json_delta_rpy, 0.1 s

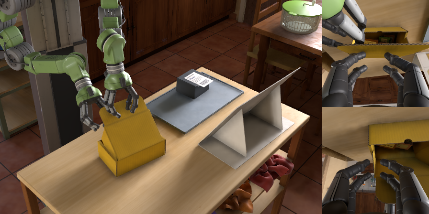R 518 -98 148, 78 -3 -63, 4 100 1, 22, tips 18 -19 146, 18 19 146, -18 19 147, -18 -19 147. L 555 -23 204, 27 -1 -96, 3 100 0, 42, tips 18 28 146, 18 -30 147, -18 -28 147, -18 28 147. Base. Camera 1579 -599 1068, -66 48 -59, 57 82 3

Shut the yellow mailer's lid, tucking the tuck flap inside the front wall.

{"right": {"position": {"x": 0.3, "y": -14.4, "z": 0.9}}, "left": {"grip": 0.31, "index": {"index_x": 0.0, "index_y": 1.5, "index_z": 0.2}}}
